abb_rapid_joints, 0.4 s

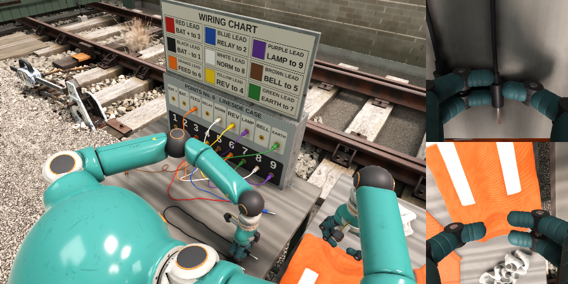R joints 104 112 -67 108 110 -98 -56, 394 -448 1034, -1 0 -100, 18 98 0, 21, tips 0 -20 129, 12 18 131, -12 19 130. L joints 120 3 -83 79 -85 81 96, 334 -207 847, -1 0 -100, 100 -8 -1, 7, tips 0 13 127, 12 -11 129, -12 -11 129. Torso joints 414. Base. Camera -148 -446 1705, 63 48 -62, 61 -79 1
T_ROB_R: MoveAbsJ [103.5,111.7,-67.0,108.1,110.4,-98.3,-55.7], vmax, fine, tool0;
T_ROB_R: g_MoveTo 21.3;
T_ROB_R: Set_thumb [0.0,-19.8,129.5];
T_ROB_R: Set_index [11.5,18.3,130.5];
T_ROB_R: Set_middle [-11.5,18.9,130.4];
T_ROB_L: MoveAbsJ [119.5,3.0,-83.1,79.3,-85.5,80.7,96.0], vmax, fine, tool0;
T_ROB_L: g_MoveTo 6.8;
T_ROB_L: Set_thumb [0.0,13.0,127.4];
T_ROB_L: Set_index [11.5,-10.5,129.0];
T_ROB_L: Set_middle [-11.5,-11.3,128.9];
Set_torso [414.2];
Set_base [0.0,0.0,0.0];

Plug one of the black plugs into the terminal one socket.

T_ROB_R: MoveAbsJ [103.6,111.7,-66.9,108.1,110.4,-98.3,-55.7], vmax, fine, tool0;
T_ROB_R: g_MoveTo 21.1;
T_ROB_R: Set_thumb [0.0,-20.2,130.1];
T_ROB_R: Set_index [11.5,19.0,130.6];
T_ROB_R: Set_middle [-11.5,19.4,130.6];
T_ROB_L: MoveAbsJ [119.9,3.5,-82.7,79.7,-85.2,81.0,96.5], vmax, fine, tool0;
T_ROB_L: g_MoveTo 0.0;
T_ROB_L: Set_thumb [0.0,-9.0,111.4];
T_ROB_L: Set_index [11.5,8.8,117.5];
T_ROB_L: Set_middle [-11.5,8.7,116.9];
Set_base [0.1,0.0,0.0];
